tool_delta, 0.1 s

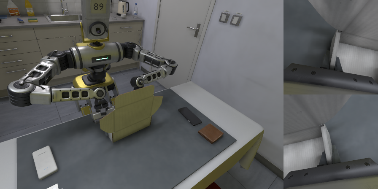R -118 631 514, 27 87 -41, -83 0 -56, 10. L 69 631 640, 27 87 -40, -83 0 -56, 9. Base. Camera 1412, 5 59 80, 100 -8 0

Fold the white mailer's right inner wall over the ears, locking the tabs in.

R494500512500501500498 L501500501500502500498 B500500500
